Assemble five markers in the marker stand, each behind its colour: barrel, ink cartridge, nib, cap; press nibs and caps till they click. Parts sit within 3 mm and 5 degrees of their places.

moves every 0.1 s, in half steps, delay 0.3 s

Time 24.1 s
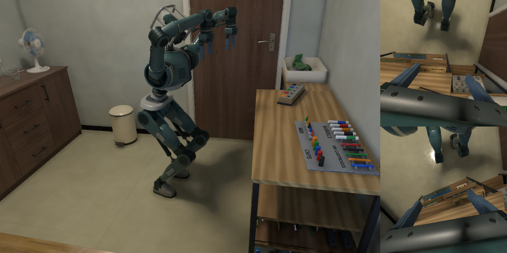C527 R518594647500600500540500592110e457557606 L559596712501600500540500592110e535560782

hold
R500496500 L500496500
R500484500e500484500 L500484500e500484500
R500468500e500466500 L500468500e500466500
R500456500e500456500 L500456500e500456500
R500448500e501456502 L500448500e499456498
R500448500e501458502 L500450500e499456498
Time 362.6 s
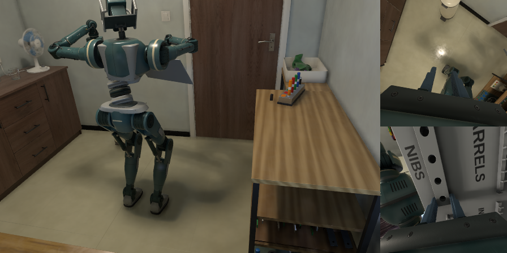C527 R429622749454556431531583547030e496592724 L324608764500600510600499506036e269588720

R515506493501502498500
R531516486501504498500
R545524479501506498500
R549526474501506498500
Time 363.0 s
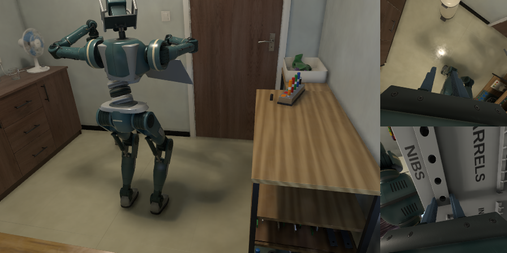C527 R430622748454556431531583547030e497592723 L324608764500600510600499506036e269588720

R551528473498508499500
R552528475498508499500
R553530473499506497500
R553528473501506498500
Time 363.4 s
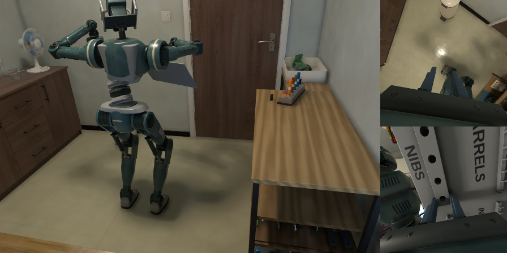C527 R439628743451556434533583546030e504594717 L324608764500600510600499506036e269588720

R553530473501508498500
R552530475501508498500
R551528473499506497500
R551528473499506497500e525504458
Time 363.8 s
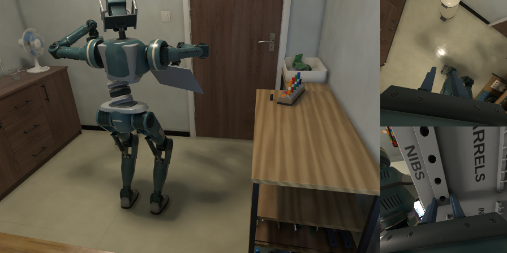C527 R452636737447556437536583543030e515598705 L324608764500600510600499506036e269588720

R551530473499508497500e524502455
R552530475501508498500e522504453
R551530473501508498500e521500457
R549532472499508497500
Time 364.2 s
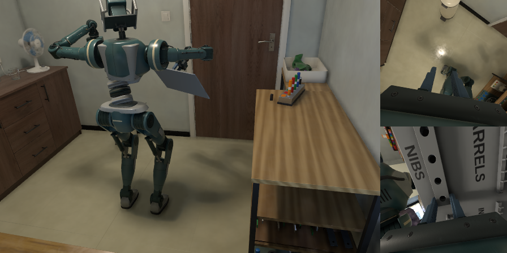C527 R463643731443556440538583541030e521600695 L324608764500600510600499506036e269588720

R546532470499506497500
R546534469499506497500
R543538465499508497500
R541538466499508497500
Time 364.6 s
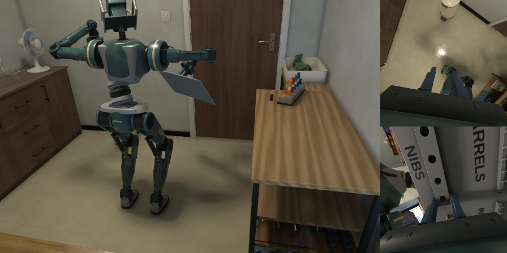C527 R472650726440556443541583539030e524601687 L324608764500600510600499506036e270589720

R539538466501506498500
R537540465501506498500
R533542463499506497500
R530542462498506499500
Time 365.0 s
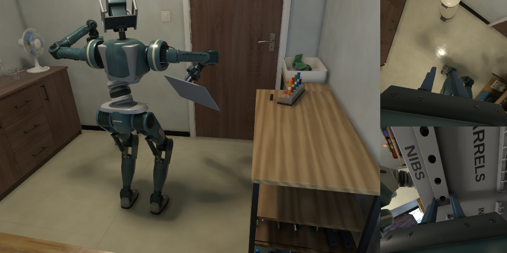C527 R481659718438556446543583537030e526602679 L324608764500600510600499506036e270589720

R528544461499506497500
R526544461499506497500
R524546460499506497500
R522546459499506497500
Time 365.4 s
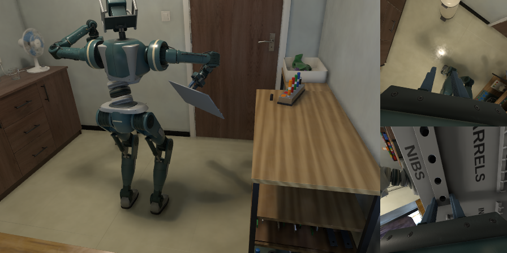C527 R489670709435556449544583535030e528604670 L324608764500600510600499506036e270589720

R519546460499506497500
R516546459499506497500e500504489
R512548457499504497500e499504491
R512548457499504497500
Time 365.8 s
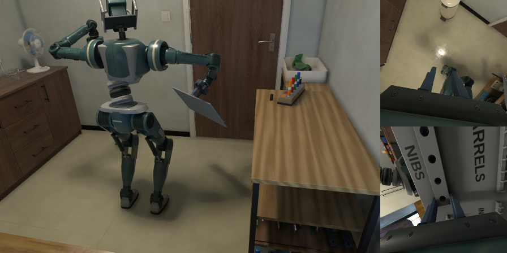C527 R493679701433556452546583533030e528606666 L324608764500600510600499506036e270589720

R509548459499504497500
R509548459499506497500
R508548458
R510548457499504497500
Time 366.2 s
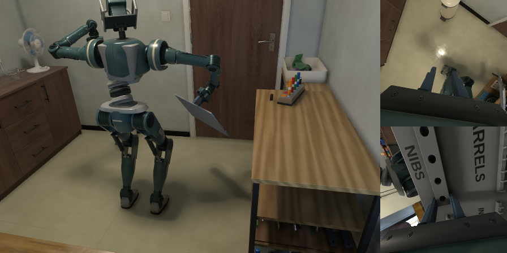C527 R495691692431556454547583531030e528607663 L324608764500600510600499506036e269588720

R510548457499504497500
R510548457499506497500
R508548458
R508548458499504497500
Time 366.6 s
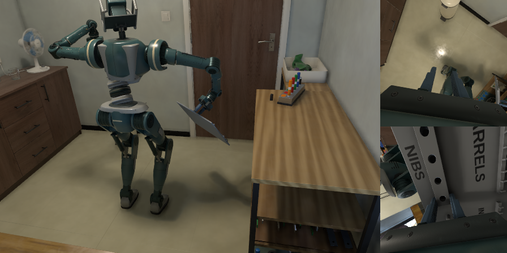C527 R497702682429556457548583529030e527610662 L324608764500600510600499506036e269588720

R509548459498504499500
R512548457499504497500
R509548459499504497500
R509548459499504497500
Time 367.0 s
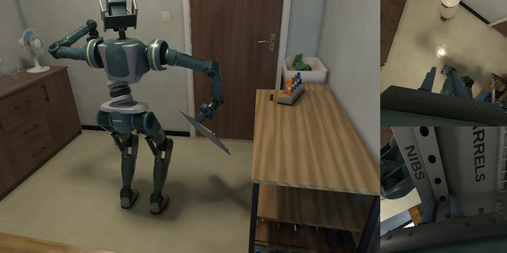C527 R499713673428556460549583528030e525616661 L324608764500600510600499506036e269588720

R509546461499504497500
R508542462499504497500
R508534469
R507524477499502497500
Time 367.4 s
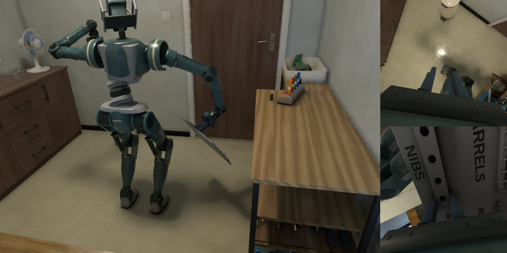C527 R500724664426556462549583526030e522623661 L324608764500600510600499506036e269588720

R504512489
hold
hold
hold
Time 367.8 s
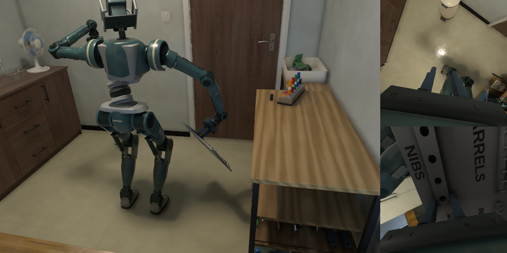C527 R501732658425556464550583525030e518631661 L324608764500600510600499506036e269588720

R503498499 L500502500
R503504499e502504507 L500508500e500506500
R502512501e502512507 L498516499e500516500
R501518503e504520501 L497522501e500524500
R500524500e504526500 L498528499e500530500
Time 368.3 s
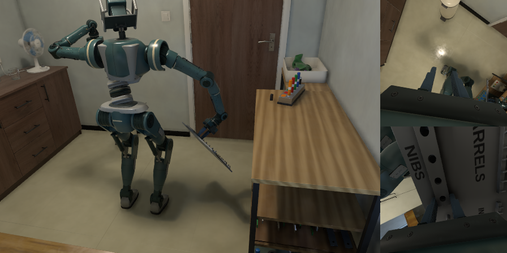C527 R501732657426556464550583525030e518632661 L324608764500600510600499506036e269588720

R500532500e502534501 L500536500e500534500
R502540501e497542503 L500544500e500536496
R502542501e496544505 L497544501e498536495
R503540499e499540502 L498542499e500536496
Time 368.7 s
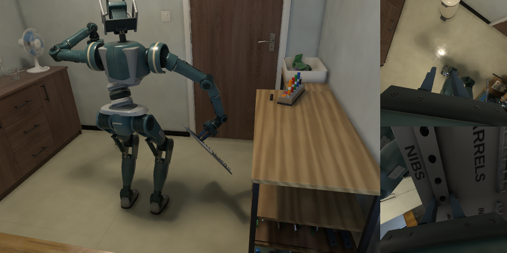C527 R501739658425556464550583524030e518638662 L324615764500600510600499506036e269595719

R502534501e503536499 L500540500e500538500
R502530501e505532498 L500536500e501538503
R502532501e504532500 L498536499e500538500
R502536501e502536501 L498538499e500538500
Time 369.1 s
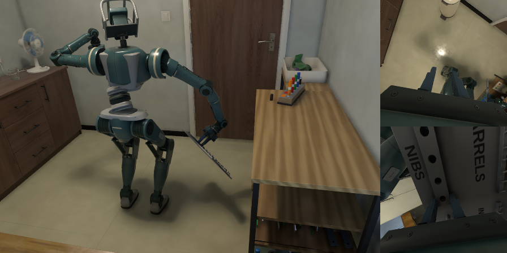C527 R501747658425556464550583525030e517646663 L324623764500600510600499506036e269601719

R502534501e503536499 L500538500e500538500
R503532499e503534499 L500536500e499538502
R503532499e503534499 L500536500e500538500
R502530501e504530500 L498534499e501538503
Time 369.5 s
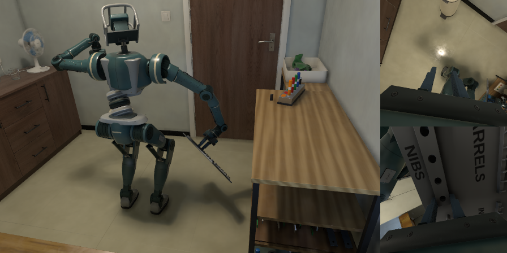C527 R501755658425556464550583525030e517654663 L324631764501600510600499507036e269609719

R500530500e504532500 L497534501e501538503
R502530501e504530500 L497534501e501538503
R502532501e502534501 L500536500e500536500
R502530501e504532501 L500534500e500534500
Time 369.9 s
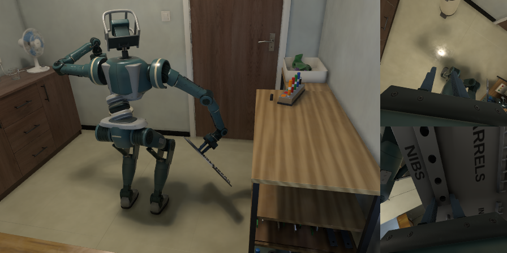C527 R501763658425556464550583524030e517662663 L324639764501600510600499507036e269617719

R500528500e504530500 L500532500e500534500
R502528501e505528498 L498530499e500532500
R502528501e507528498 L498532499e501534503
R502532501e504532500 L500536500e500534500
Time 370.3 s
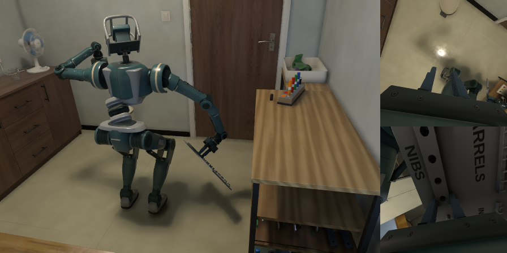C527 R501771658425556464550583524030e516671663 L324647764501600510600499507036e269627719

R502534501e502536501 L500538500e499532497
R502532501e503532499 L498536499e500534500
R502532501e504532500 L498536499e500536500
R502532501e504534500 L500538500e500538500
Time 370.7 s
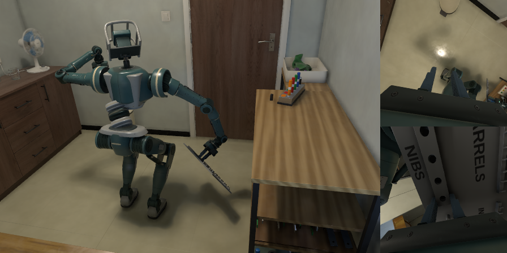C527 R501777658426556464550583525030e517676663 L324654764501600509600499507036e269632719

R502530501e504530500 L500534500e501538503
R503530499e504532500 L500534500e499536502
R502532501e503534499 L499534502e500532500
R502530501e504530500 L498532499e500532500
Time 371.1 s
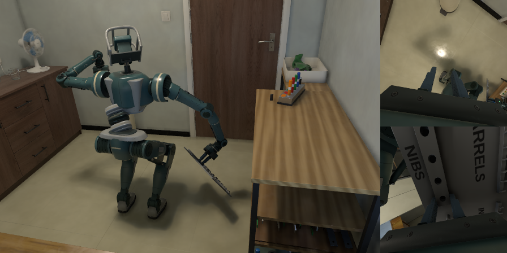C527 R501785658425556464550583525030e517684663 L324661764501600509600499507036e269640719

R502532501e504532501 L498536499e499534497
R502532501e504532500 L498538499e500538500
R502534501e503534499 L500536500e501538503
R503532499e503534499 L500536500e500534500
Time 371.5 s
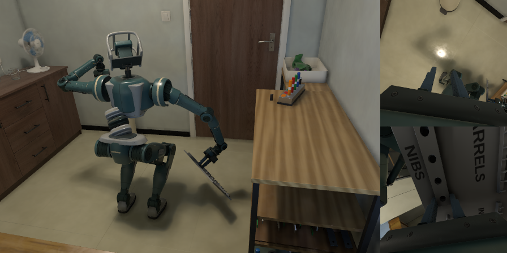C527 R501792658425556464550583524030e517692663 L324668764501600510600499507036e269647719

R502530501e504530500 L500534500e500534500
R502530501e504532500 L500536500e500534500
R502530501e504530500 L499534502e499536502
R503530499e504530500 L498532499e500534500
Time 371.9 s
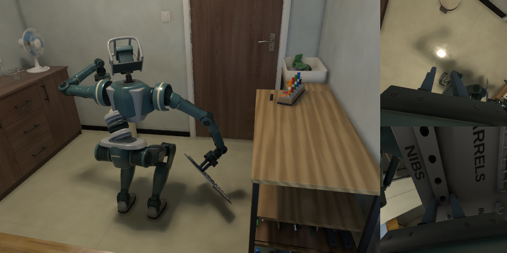C527 R501800657426556464550583525030e516699663 L324676764501600509600499507036e269655719

R502530501e504532500 L498534499e500534500
R502532501e503532499 L500536500e500534500
R502528501e505530498 L500532500e501536503
R502522501e510522495 L500526500e503538508
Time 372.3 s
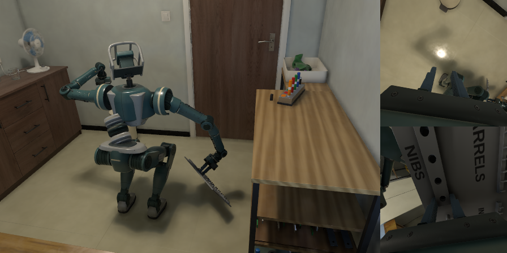C527 R501809658426556464550583525030e517708663 L324685764501600509600499507036e269664719

R502514501e513512494 L500518500e503532508
R502506501e510508497 L500510500e500508500
Re502504501
L497500501
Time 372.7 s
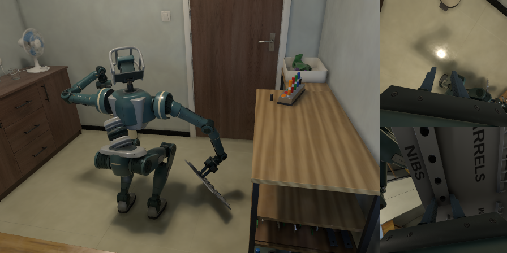C527 R501814658426556464550583525030e518714662 L324690764501600510600499506036e270672720

hold
hold
hold
R502500501498500499500
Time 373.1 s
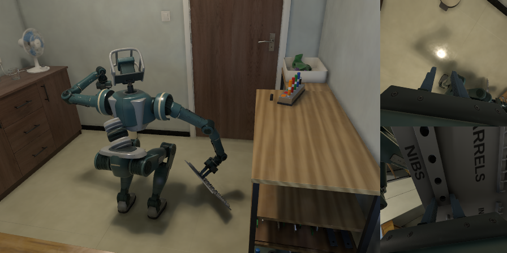C527 R501814658426556464550583525030e518714662 L324690764500600509600499506036e269671720

R502506501
R502510501
R502510501
R502514501499500497500
R501518498500500496500
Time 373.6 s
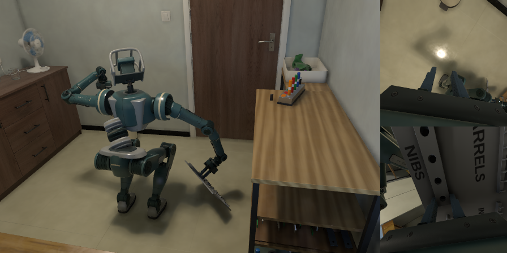C527 R501816658425556463550583524030e516716663 L324690764500600510600499506036e269671720

R501522498500498494500
R502524501503498493500
R502526501504500491500
R503528499504500489500
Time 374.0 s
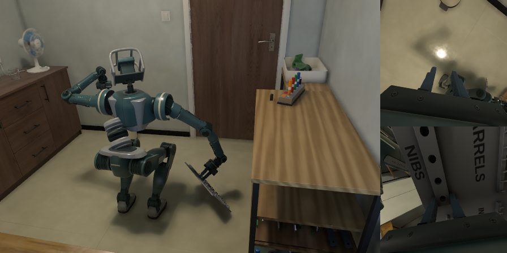C527 R501820657426557464551582524030e514719664 L324690764500600510600499506036e269671720

R502528501505500487500
R499530502506500485500
R500528500506500483500
R500528500507500481500
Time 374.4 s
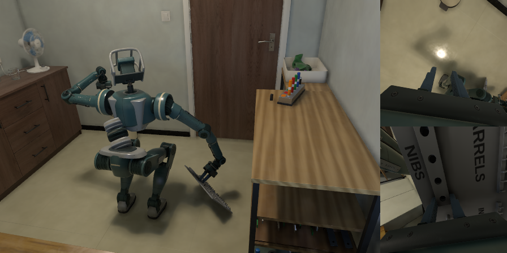C527 R501827658431563465557577528030e511723664 L324690764500600510600499506036e269671720

R502526501508500479500
R501526503510500480500
R502526501510500480500
R502526501508500479500
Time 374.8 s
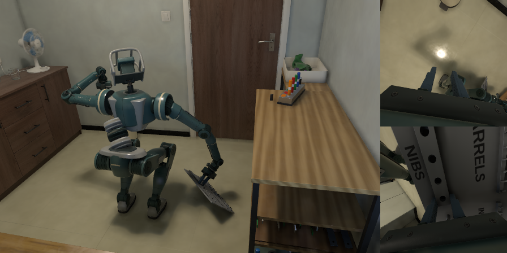C527 R500833657438572469565569531030e512722663 L324691764500600510600499506036e269671720

R500526500508500479500
R502526501510500480500
R500526500510500480500
R501528503509500478500
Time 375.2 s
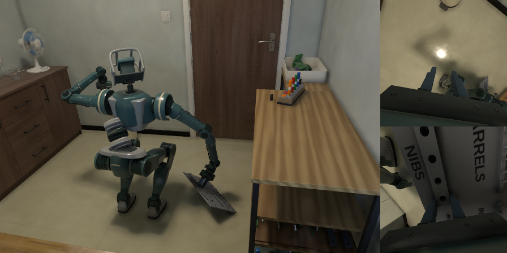C527 R500839658449582474574557536030e513721661 L324691764500600510600499506036e269671720

R502528501508500479500
R502526501509500482500
R503524499509500482500
R502524501507500481500
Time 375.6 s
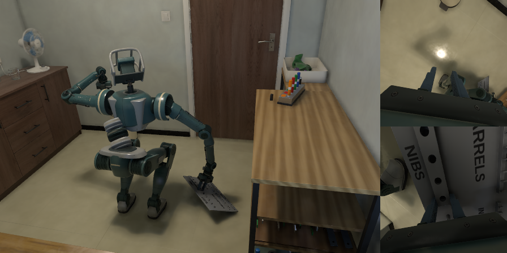C527 R499847658462590480581543540030e512723659 L324691764500600510600499506036e269671720

R502522501506500483500
R504520501506500483500
R504518500506500485500
R502516501505500487500
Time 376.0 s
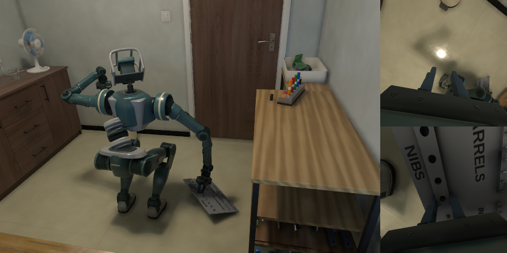C527 R499852658471595485585533541030e510725659 L324691764500600510600499506036e269671720

R504514501505500487500
R504512500504500489500
R504510500504500491500
R504506500504500491500
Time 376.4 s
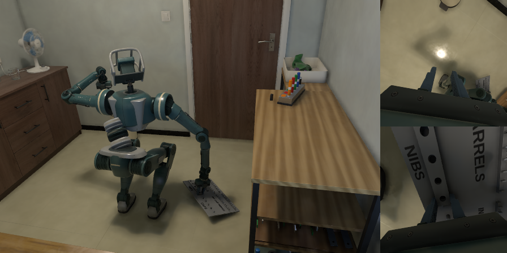C527 R499856658479597489587524543030e507728659 L324691764500600510600499506036e269671720

R507502498
R504502501502500494500
hold
hold
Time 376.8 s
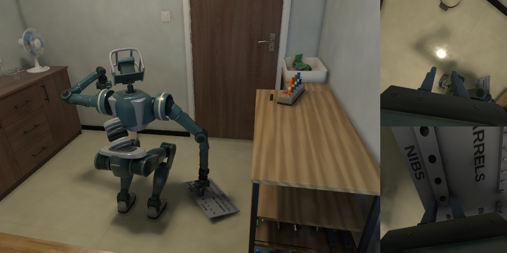C527 R499858658483598491588519543030e506729659 L324691764500600510600499506036e269671720

hold
R504498500502500494500
hold
R505500498
R505504498500500494500
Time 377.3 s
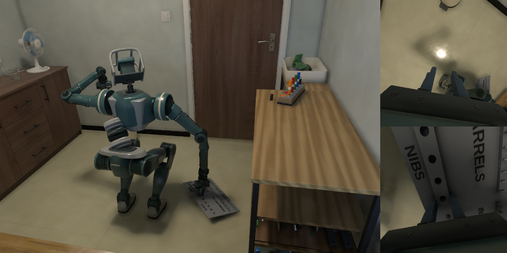C527 R499859658484598492588518543030e505729659 L324691764500600510600499506036e269671720

R504510500502500490500
R506514502504500491500
R508516501504500489500
R509518499505500487500
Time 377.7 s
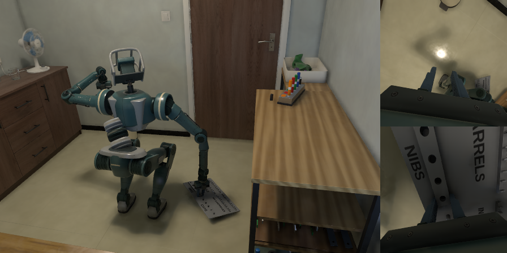C527 R499860658485599492589517543030e505730660 L324691764500600510600499506036e269671720

R506520502507498488500
R507520498504498489500
R507520498504500489500
R509516499505502487500
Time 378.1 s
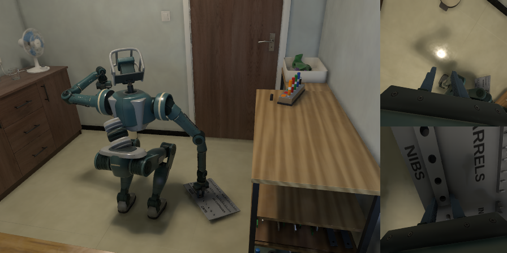C527 R499863658491599495589510544030e502733660 L324691764500600510600499506036e269671720

R509514499505500487500
R508512501504500489500
R507510498
R506506496503500493500
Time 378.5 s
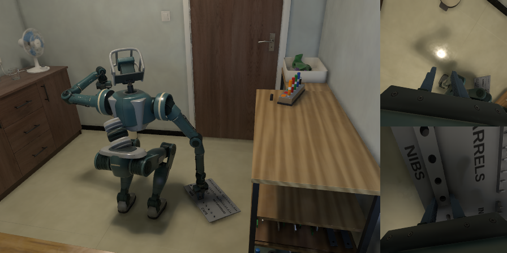C527 R500867659498600498590503544030e496737659 L324691764500600510600499506036e269671720

R505504498
hold
hold
hold
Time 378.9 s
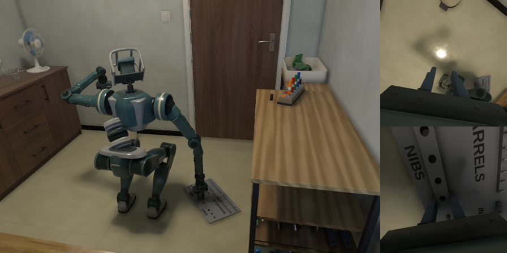C527 R500869658500600500590500544030e494739658 L324691764500600510600499506036e269671720

hold
R507506498500500500516
hold
hold
R497502501501500498500
